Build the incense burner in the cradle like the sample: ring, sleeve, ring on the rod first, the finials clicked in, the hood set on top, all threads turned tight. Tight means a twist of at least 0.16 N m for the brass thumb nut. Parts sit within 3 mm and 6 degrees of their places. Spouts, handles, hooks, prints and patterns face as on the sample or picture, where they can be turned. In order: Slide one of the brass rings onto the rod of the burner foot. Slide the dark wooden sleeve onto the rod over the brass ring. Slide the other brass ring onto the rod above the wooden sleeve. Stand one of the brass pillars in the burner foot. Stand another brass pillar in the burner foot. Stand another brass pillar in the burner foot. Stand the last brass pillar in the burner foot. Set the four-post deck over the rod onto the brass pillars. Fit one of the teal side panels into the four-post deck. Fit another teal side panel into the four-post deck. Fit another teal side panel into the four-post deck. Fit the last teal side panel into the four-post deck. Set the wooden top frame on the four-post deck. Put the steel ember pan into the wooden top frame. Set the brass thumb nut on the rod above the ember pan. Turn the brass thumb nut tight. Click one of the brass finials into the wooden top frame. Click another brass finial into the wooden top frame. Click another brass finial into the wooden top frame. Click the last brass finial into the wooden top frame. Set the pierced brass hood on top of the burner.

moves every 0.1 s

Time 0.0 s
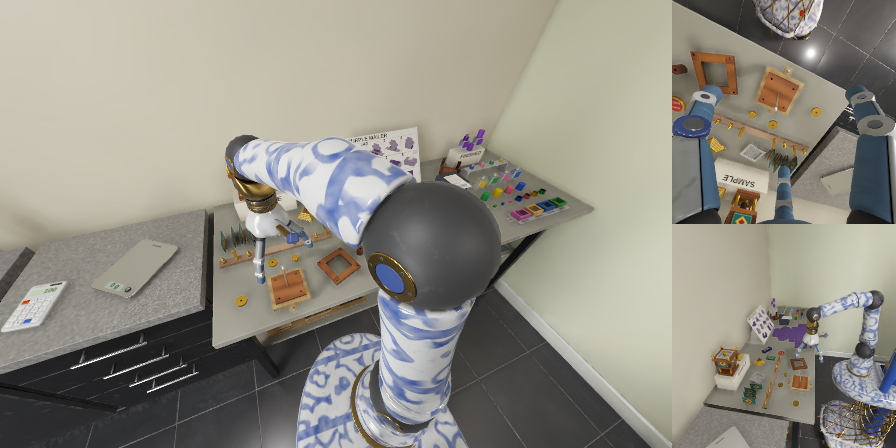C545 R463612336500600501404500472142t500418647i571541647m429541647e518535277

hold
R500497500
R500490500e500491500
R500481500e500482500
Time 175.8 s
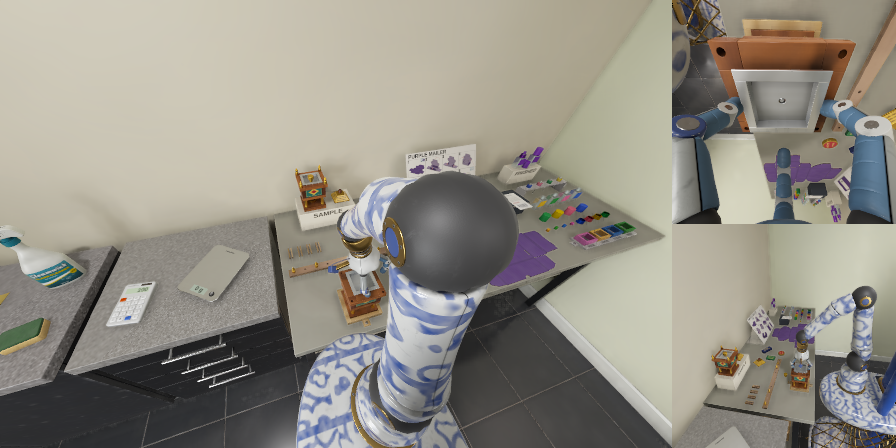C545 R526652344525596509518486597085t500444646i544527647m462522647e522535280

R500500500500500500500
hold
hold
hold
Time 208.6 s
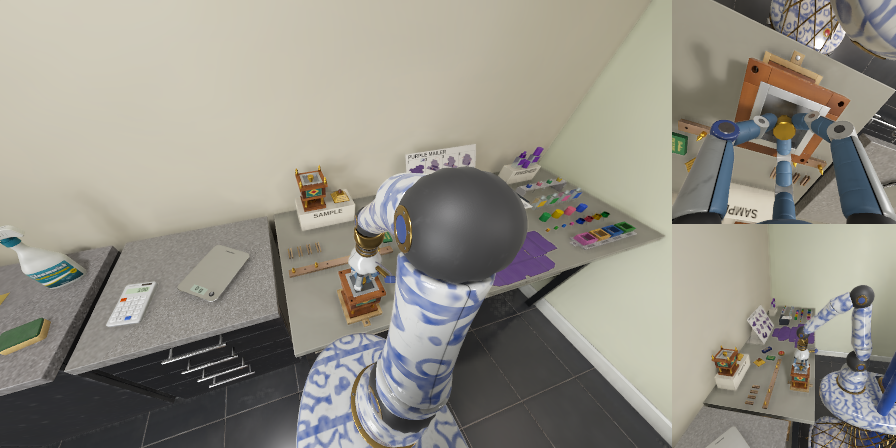C545 R520654341500600500400500494019t500483646i515510646m485509646e525535282

R500499500500557500500
R500500500500557500500
R500500500500557499500
R500499500500557499500
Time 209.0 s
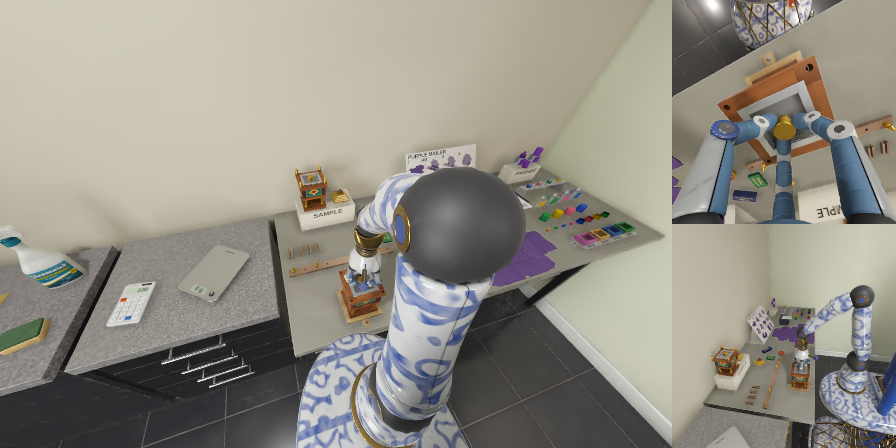C545 R520654341500600500428500569019t500482646i515510646m485509646e525535282

R500499500500557500500
R500500500500558500500
R500500500500557500500
R500499500500557500500i484491491m516492491
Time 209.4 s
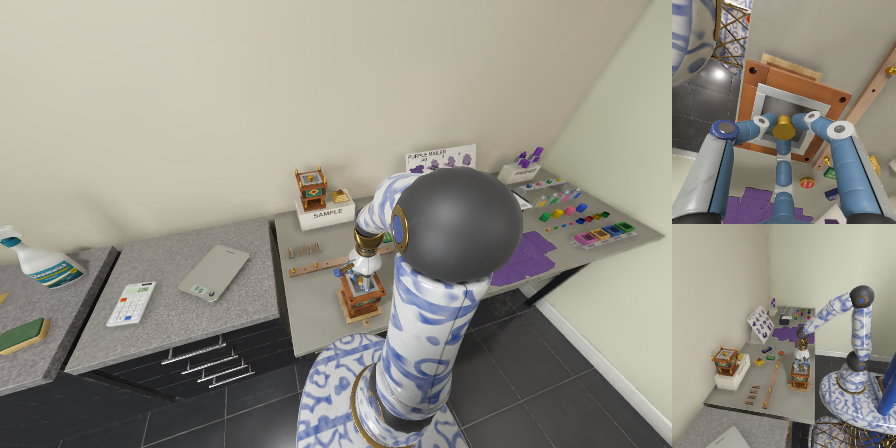C545 R520654341500600500501500600019t500482646i515510646m485509646e525535282

R501499500500557500500
R500500500500557499500
R500500500500557499500
R500499500500557499500e496500498
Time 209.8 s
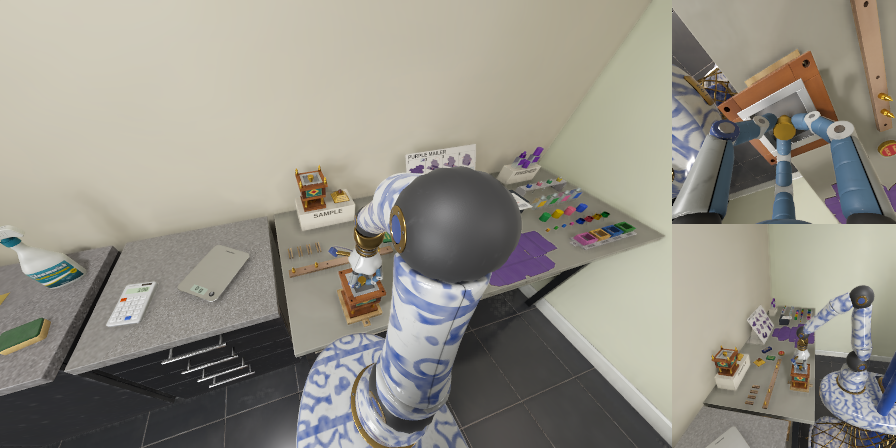C545 R520654341500600500574500567019t500483646i515510646m485509646e524535282

R500499500500556500500
R500500500500556500500
R501500500500557499500
R501499500500557499500t500513493i483492491
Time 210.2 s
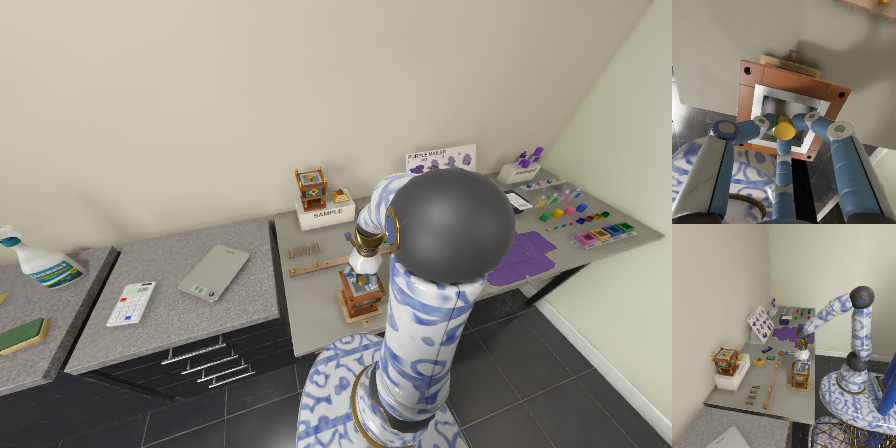C545 R520654341500600500600500492019t500483646i515510646m485509646e523535282

R500499500500556499500t500507497i491496496m508496496
R500500499500554499500t500500501i500499500m501500500
R500500499500547499500t500499500i501500500m499500500
R501500499500538500500t500498500i501500500m499500500
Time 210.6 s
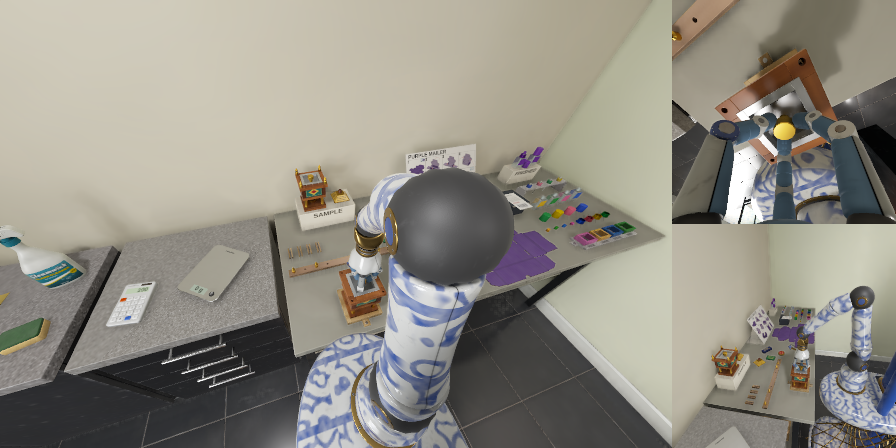C545 R520654341500600500567500426022t500481647i517510646m484510646e523535282

R501500500500525500500t500498499i501501499m498501499
R500500500500512500500t500498500i502502500m498501500
Rt500497500m497502500
Rt500498500m498501500
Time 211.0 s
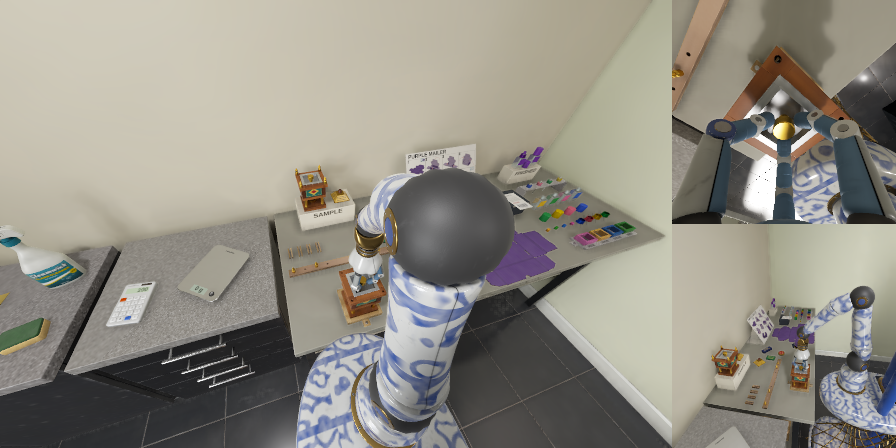C545 R520654341500600500548500412027t500479646i519511646m482511646e523535282

Rt500498500i502501500m498501500
R500500500500491500500
R500499500500476500500t500499500m498501501
R500499500500461500500t500499500
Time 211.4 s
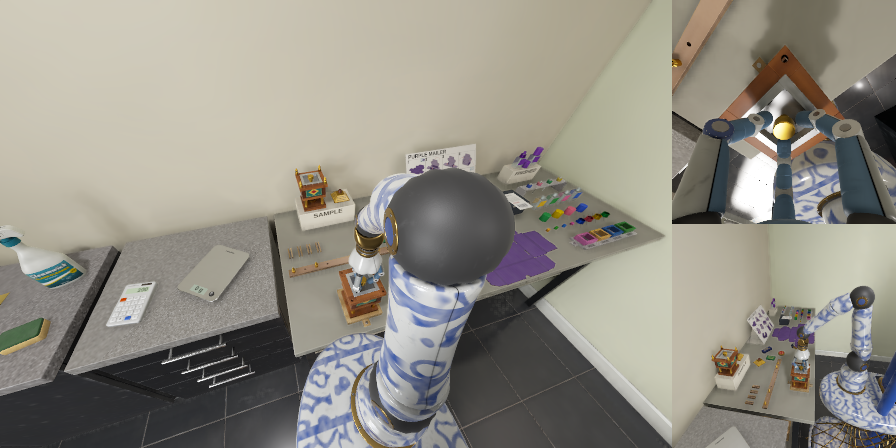C545 R520654341500600500561500421031t500477646i520512646m480512646e523535282

R500499500500450500500
R500500500500444500500
R500500500500443501500
R500500500500443501500i501500500
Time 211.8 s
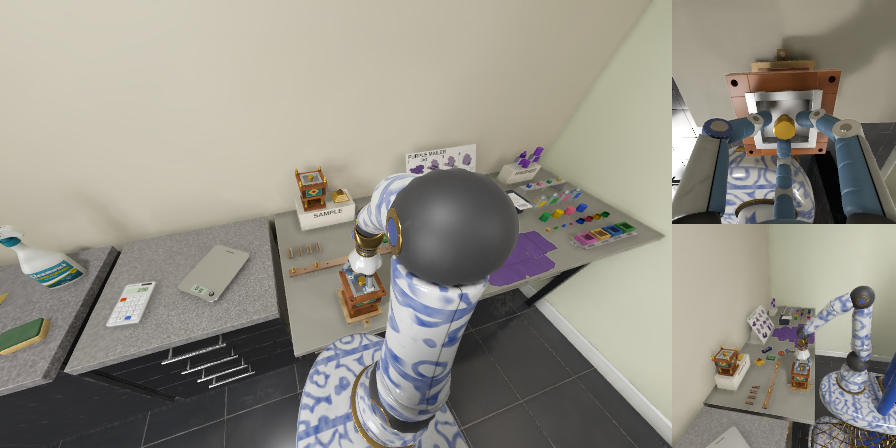C545 R520654341500600500599500485032t500476646i520512646m479512647e523535282

R500500500500443501500
R500500500500444500500
R500500500500444500500
R500500500500442500500
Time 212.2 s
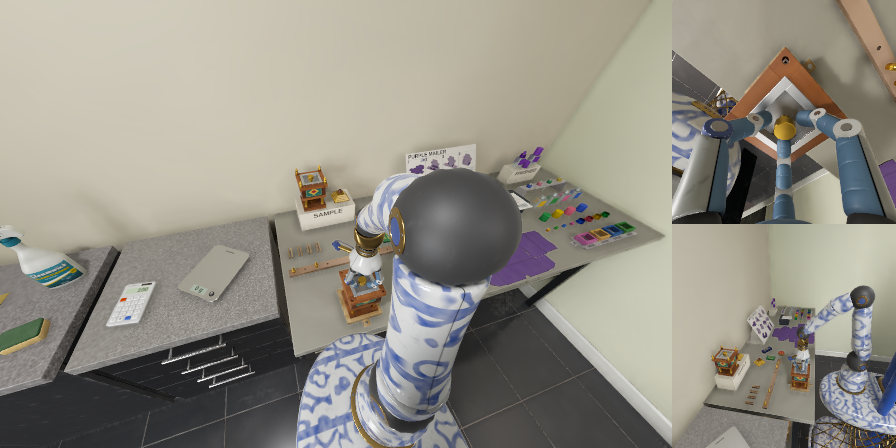C545 R520654341500600500579499562033t500476646i521512646m479512647e524535282

R500500501500443501500
R500500501500443501500
R500500500500443500500
R500499500500443500500
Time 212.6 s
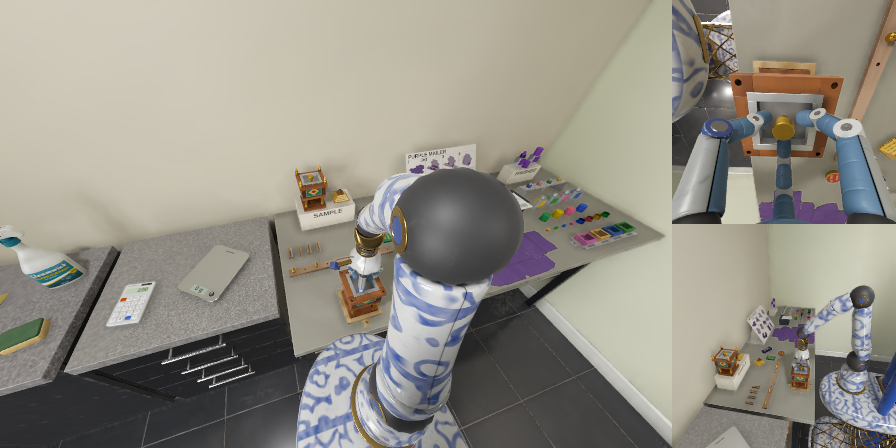C545 R520654341500600500508500600033t500476646i521512646m479512647e524535282

R500499500500443500500
R500500500500444500500
R500500500500444500500
R500500500500443500500
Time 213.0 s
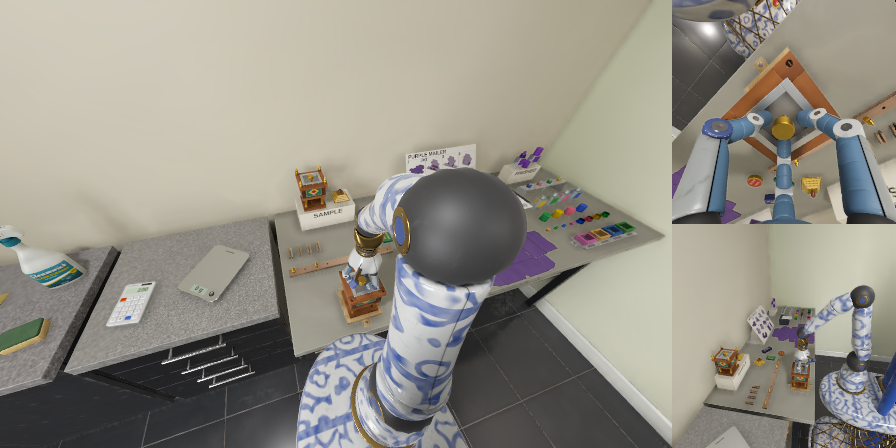C545 R520654341500600500433500574033t500476646i521512646m479512647e525535282

R500500500500443500500
R500500500499443500500
R500500500499443500500
R499500500500443501500
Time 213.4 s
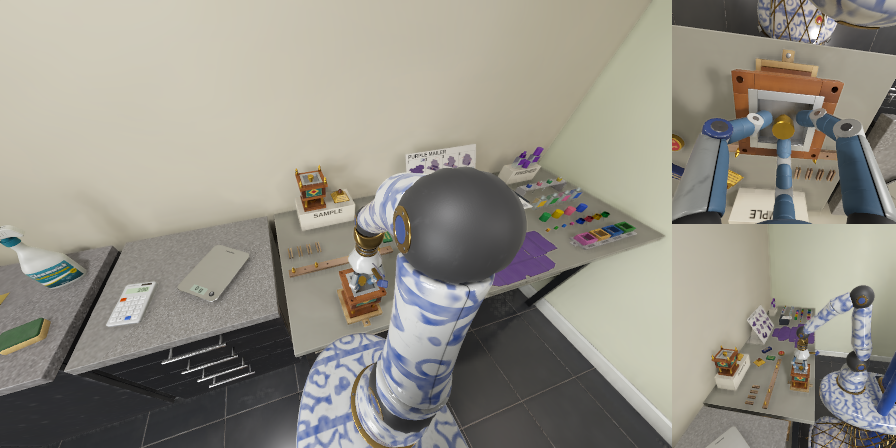C545 R520654341501600500400501501033t500476646i521512646m479512647e525535282

R500500500500443501500
R500499500500444500500t500505500i497498500m505497500
R500500500500446500500
R500500500500453500500i497498500
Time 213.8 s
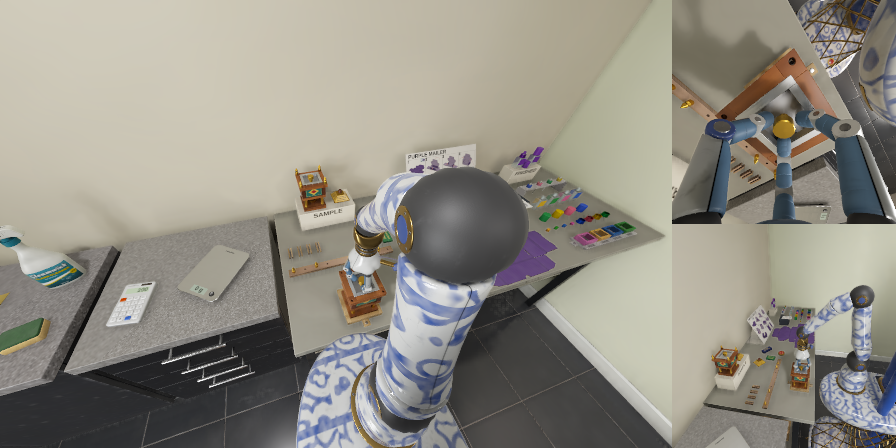C545 R520654341500600500430500429027t500479647i520511646m482511647e525535282

R500500500500463500500t500499500i496498500m505497499
R500500500500475500500t500499500m505497500
Ri499499500
R500500500500497500500t500503499i497498498m503499498
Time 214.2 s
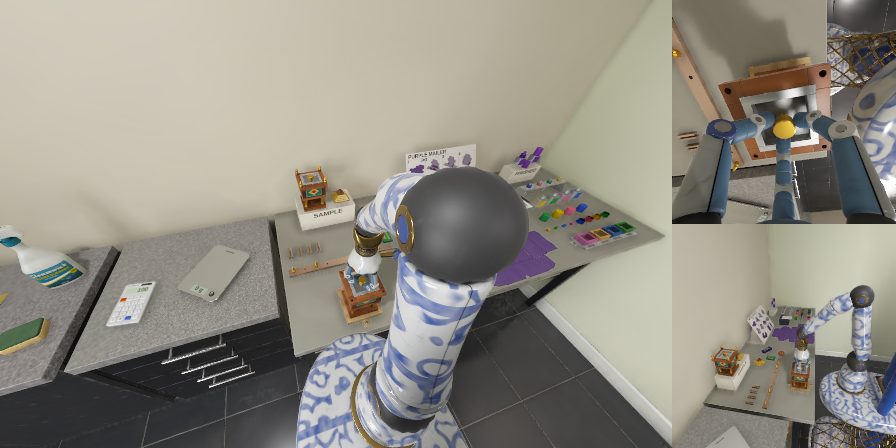C545 R520654341501600500462500408023t500479647i517511647m485508647e526535282

Rt500509497i491494495m510495494
Rt500514494i484490491m516492490
R501499500500509500500t500509496i488493494m512494493
R501499500500524501500
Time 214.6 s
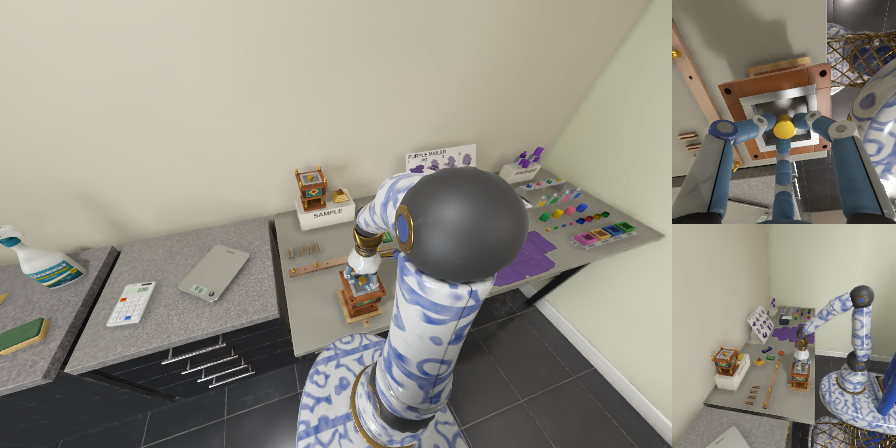C545 R520654341501600500458500409020t500481646i516510646m486508646e526535282

R501499500500539501500
R501499500500550500500t500509496i488492494m513493493
R500499500500555499500t500510496i486491493m514492492
R500499499500556499500t500512495i484491492m516492491
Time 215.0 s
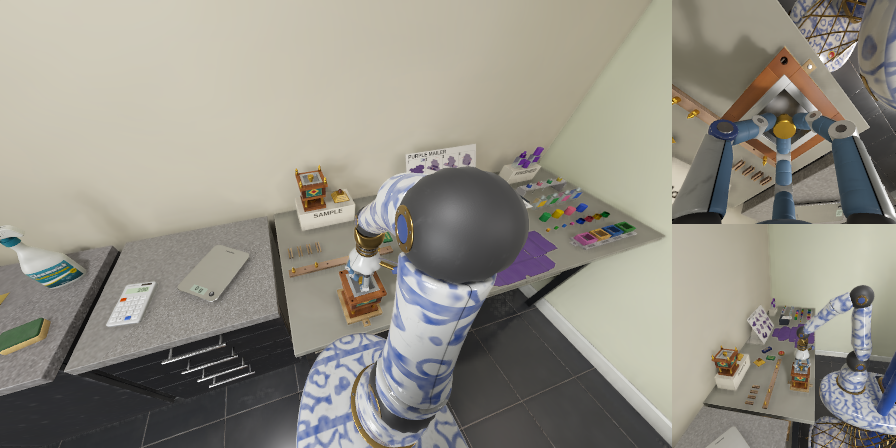C545 R520654341500600500411500454020t500481646i516510646m486507646e525535282

R500499499500557500500t500512494i483490491m517491490
R500499500500557500500i484491491
R500499500500557500500
R500499500500557500500
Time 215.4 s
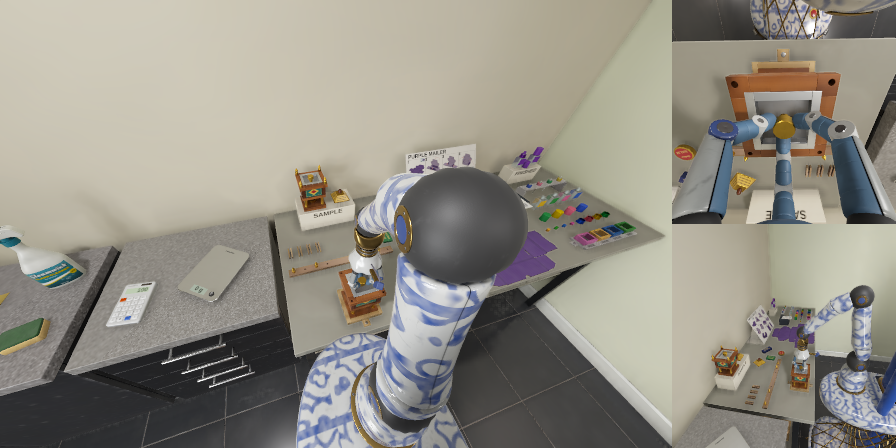C545 R520654341500600500406500534019t500481646i516510646m486507646e525535282

R500499499500557500500
R500499500499557500500
R500499500499557500500
R500499500500557500500
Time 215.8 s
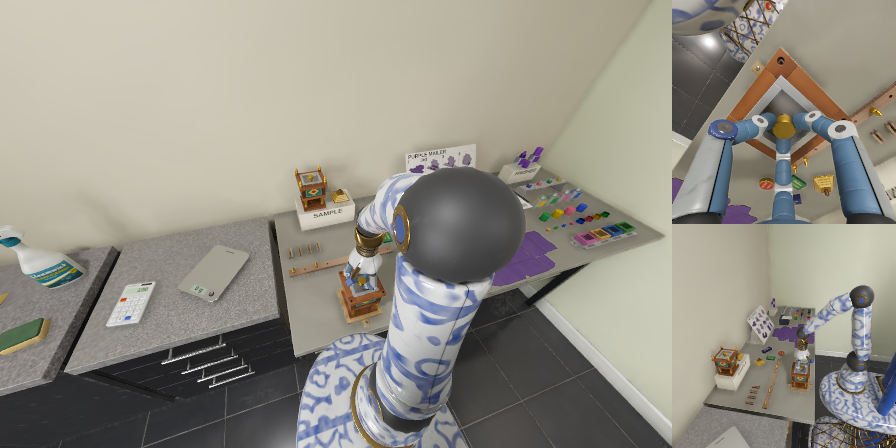C545 R520654341500600500461500592020t500481646i516510646m486507646e525535282

R500499500500556499500
R500499500500557500500
R499499500500557500500e495500499
R499499499500557500500
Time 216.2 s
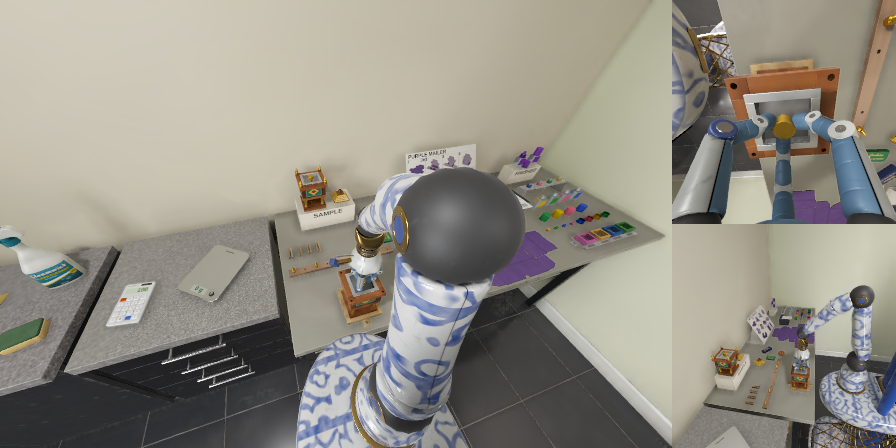C545 R520654341500600500540500592019t500481646i516510646m486507646e524535282

R499499500499557499500t500513494i484491491m517492491
R500500500499558500500
R500500500500557500500
R500499500500557499500
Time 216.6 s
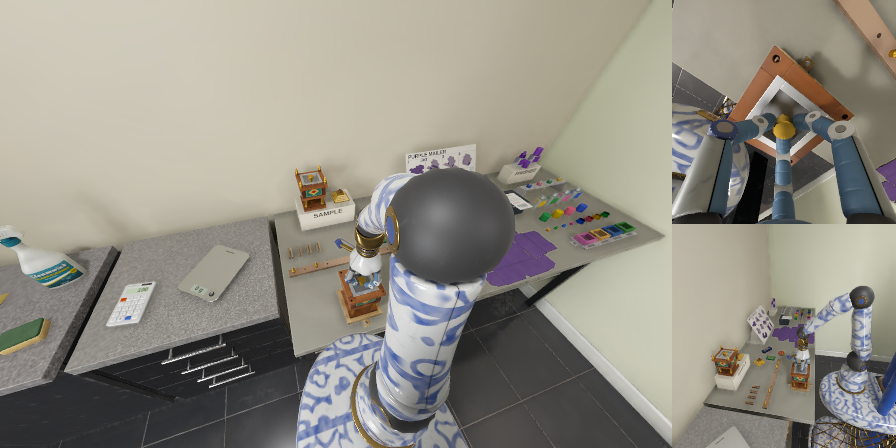C545 R520654341500600500594500534019t500482646i516510646m486507646e523535282

R500499501500557499500
R500499501500557500500
R501499500500556500500t500506497i492495496m509496496
R501500500500554500500t500499500i500499500m501500500
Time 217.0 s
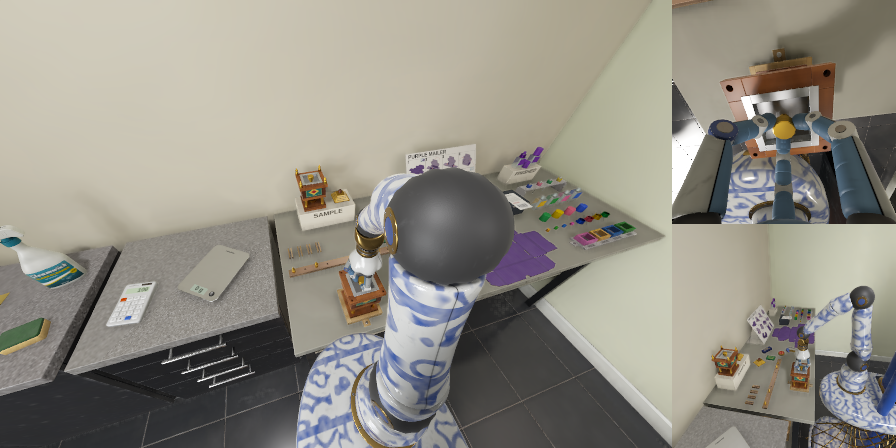C545 R520654341500600500589500455020t500481646i516510646m485507646e523535282

R500500501500547500500i501500500m499500500
R500499501500538500500t500499500i501501500m499501500
R500500501500525499500t500498500i501501500m498501500
R500500500500511499500t500497500i502502500m498501499
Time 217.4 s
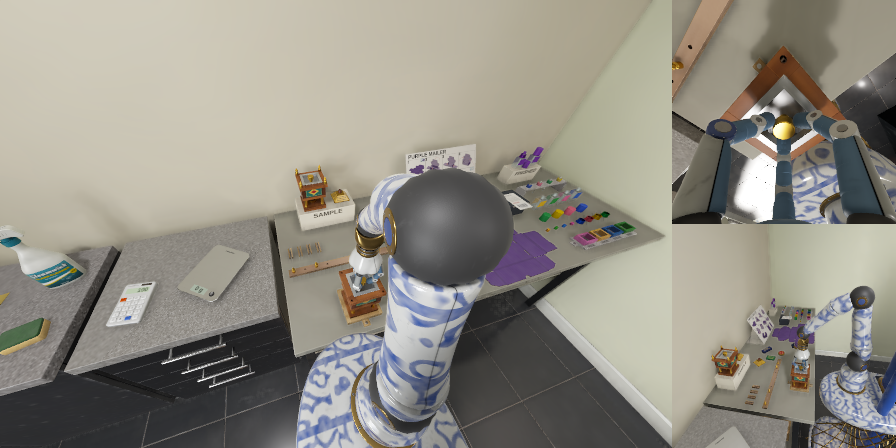C545 R520654341500600500552501415024t500479646i518511646m483510647e522535282

R500500500500503500500m498500499
Rt500499500i501501500
Rm498501500
R500500499499491500500t500499500i501500500m497502500
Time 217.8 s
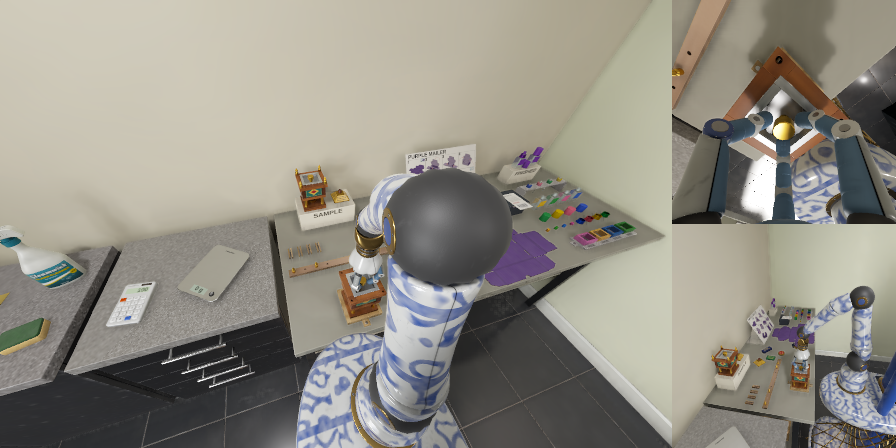C545 R520654341500600501550501413028t500477646i519512646m481510646e522535282

R500500499499476500500i502500500
R500500500500461500500
R500499500500451501500
R500499500500445501500i501500501m500501501
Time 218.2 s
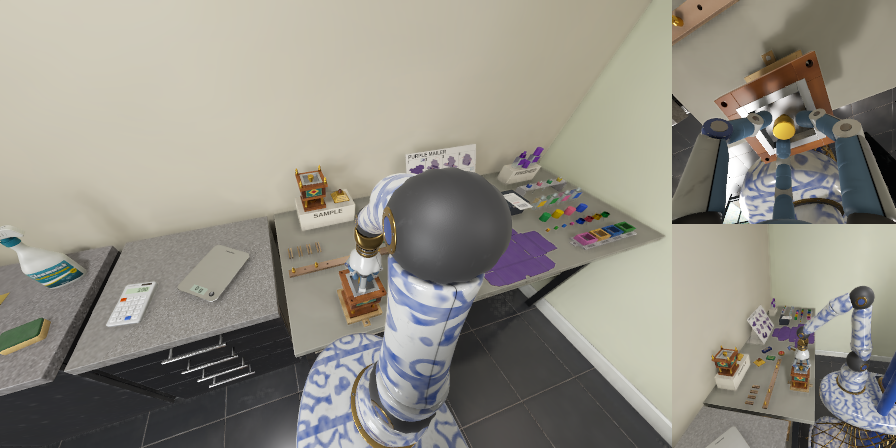C545 R520654341500600500585500447032t500476646i521512646m479511646e523535282

R500500500500444501500
R500500500500443501500
R500500500500443501500
R500500500501443501500m499501500
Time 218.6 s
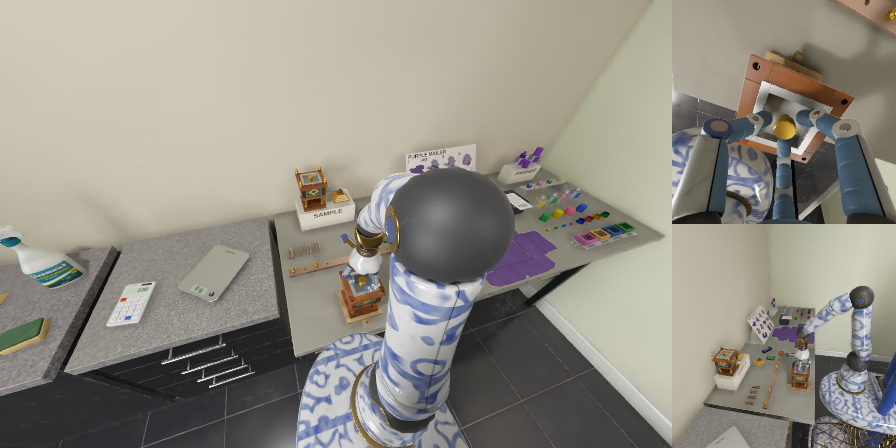C545 R520654341500600499597501526032t500476646i521512647m479512647e523535282

R500500500501443501500
R500500500500444500500
R500500500500444500500
R500500500500443501500
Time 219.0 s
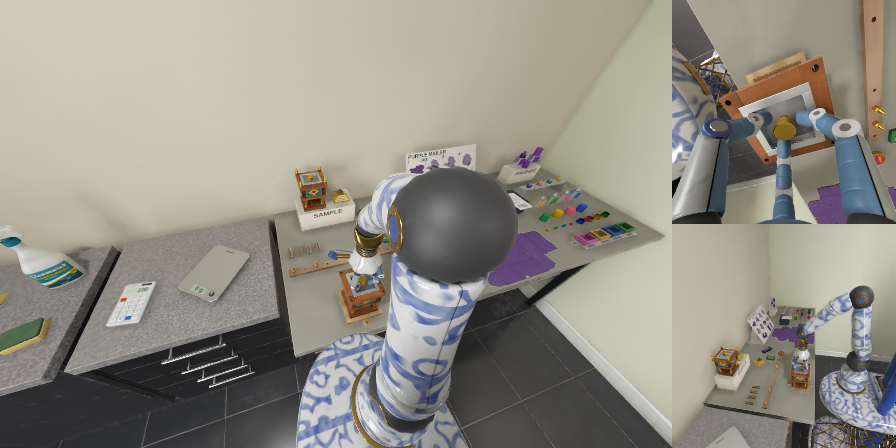C545 R520654341500600500547500588033t500476646i521512647m479512647e524535282

R500500500500443501500
R500500500500443501500
R499500500500444501500
R500499500500444501500
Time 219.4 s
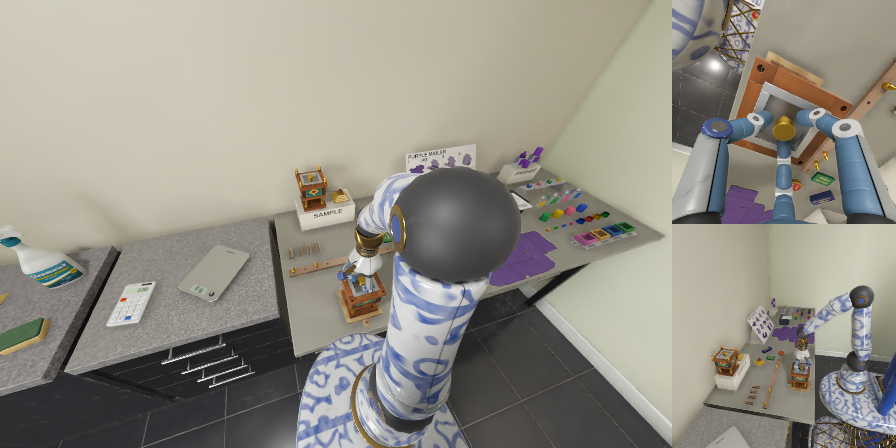C545 R520654341500600499468500595033t500476646i521512647m479512647e524535282

R500499500500443500500t500499501
R500500500501443500500
R500500500500443501500
R500500500500443501500
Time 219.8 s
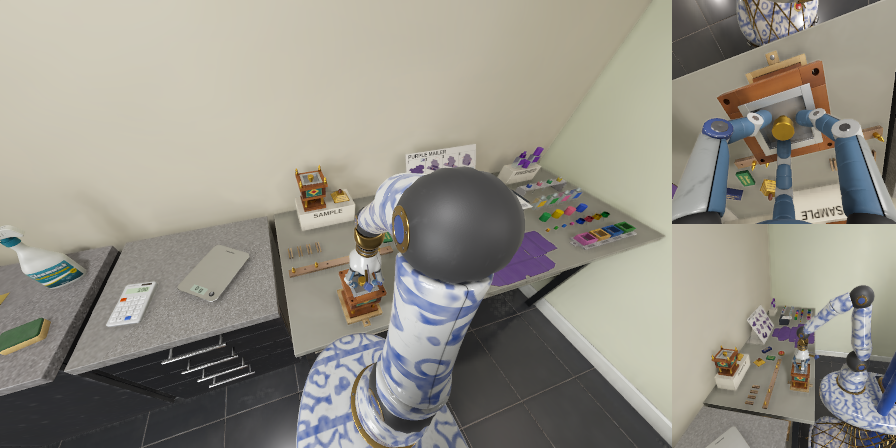C545 R520654341500600500409500542033t500475647i521512647m479512647e525535282

R500500501500443501500
R500500500500443500500
R500500500501443500500
R500500500501444501500t500506500i495497500m504498500
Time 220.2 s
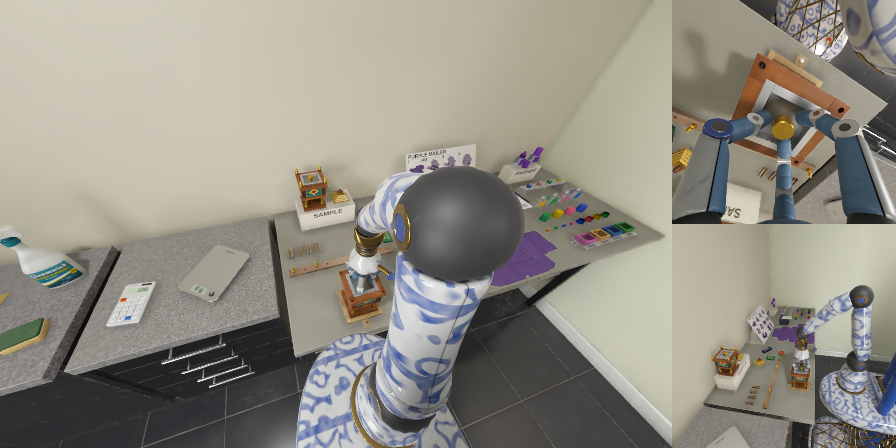C545 R520654341500600500408500461033t500475647i521512647m479512647e525535282

R500500500500448501500
R500500500500454500500t500506500i495497500m504498500
R500499500500463500500t500501500i495497500m504497500
R500499500500475500500i499499499m504497500
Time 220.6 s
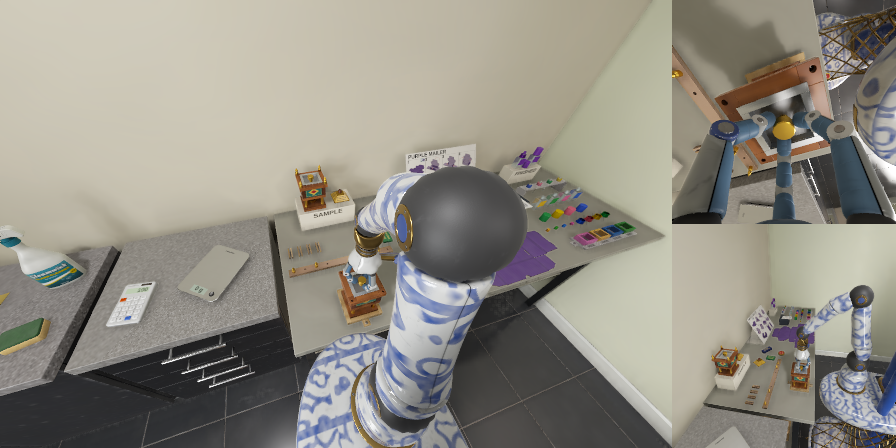C545 R520654341500600500451500413024t500480648i517510647m483510647e525535282

R500500500500488500500m504497500
Rt500506498i494496497m504498498
Rt500511496i487492494m509495495
Rt500513495i484490493m512493493
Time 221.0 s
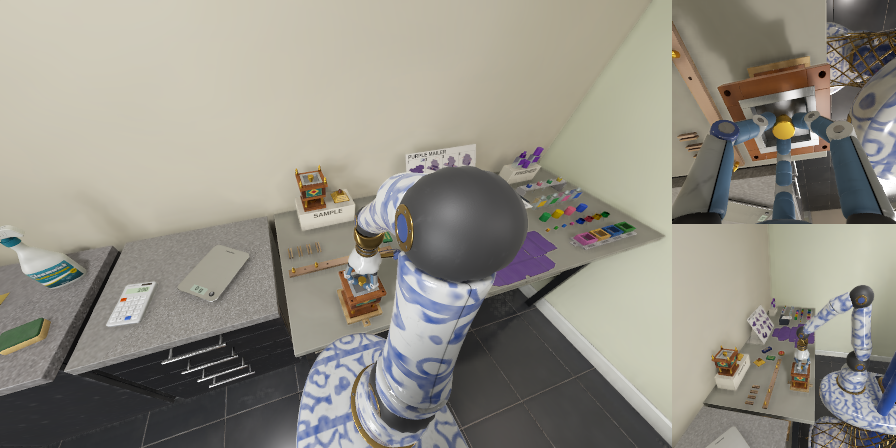C545 R520654341500600500460500408021t500481647i516510647m484509647e525535282

R500500500500509500500i486491493
R499500500500524500500
R499500501500539500500t500511495
R499500501500549500500t500512494i485491492m513493493
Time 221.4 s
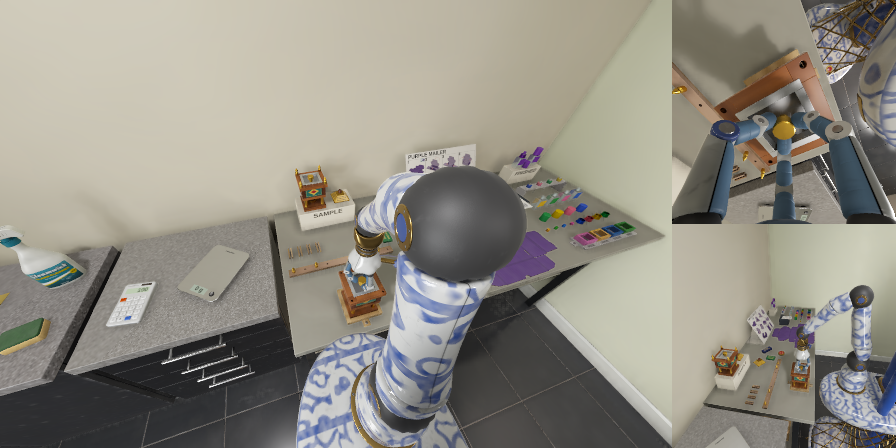C545 R520654341500600500428500431020t500481647i516509647m485509646e525535283

R500500500500554500500t500513494i483490491m514492492
R500499500500556500500t500515493i481490489m515490491
R500499500500557499500i480489489m516490490
R500500500500557499500
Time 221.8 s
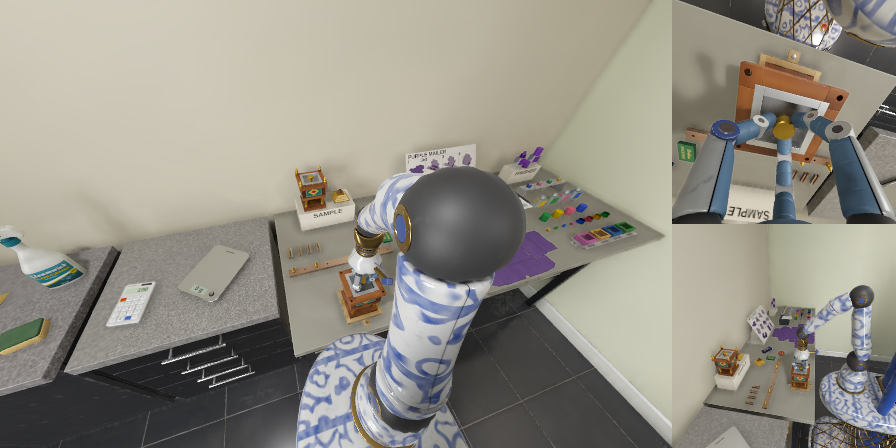C545 R520654341500600500400500505020t500481647i516509647m485509646e525535282

R500500500500557500500
R500499500500557500500
R500499500500557500500
R500499500500557500500
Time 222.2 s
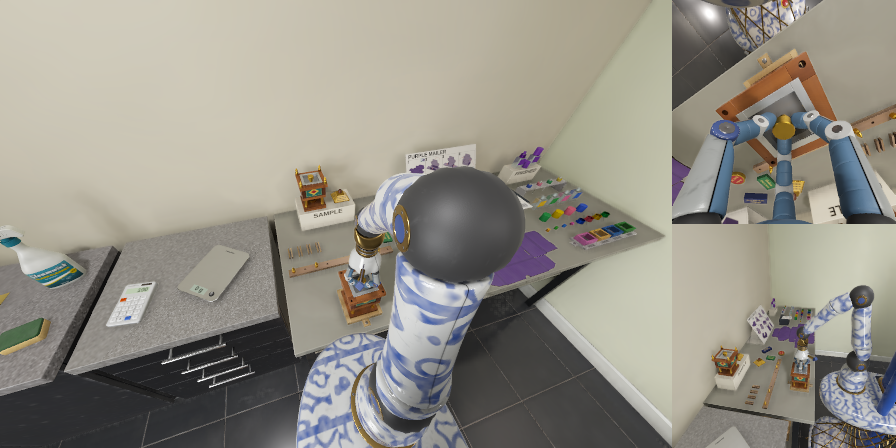C545 R520654341500600500435500576020t500481647i516509647m485509646e525535282

R500499500499557500500
R500500500499557499500
R500500500500557499500
R500499500500557499500
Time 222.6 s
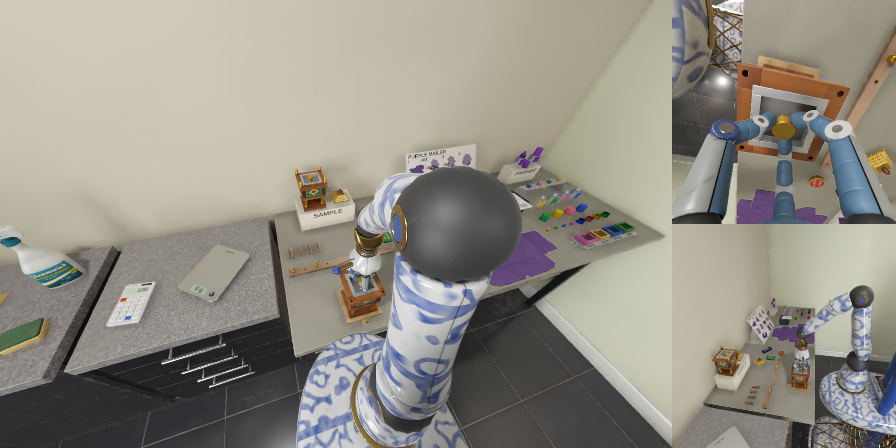C545 R520654341500600500511500599020t500482647i516508647m486510646e524535282

R500499500500557500500i480491489m515489491
R500500500500557500500
R499499500500557500500e495500499
R499499500499558499500
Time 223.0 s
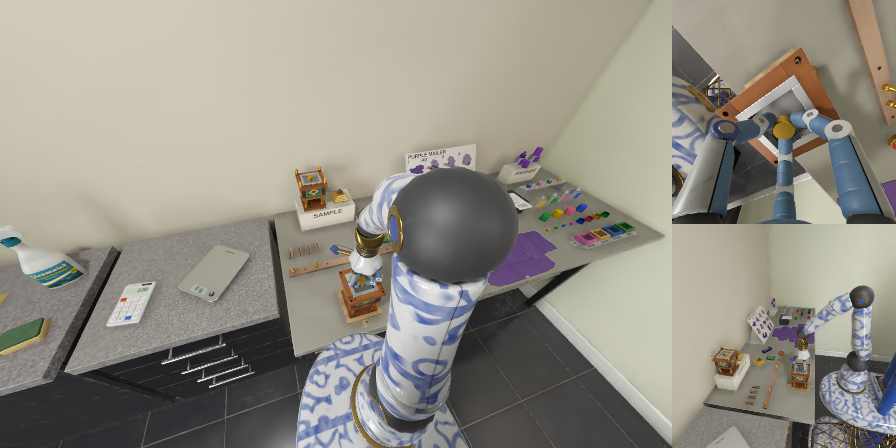C545 R520654341499600500580500560019t500482647i517507647m487510646e524535282

R499500500499557499500i479493489m513487491
R500500500500557499500
R500499500500549500500
R500499501500535500500i477495489m512485491
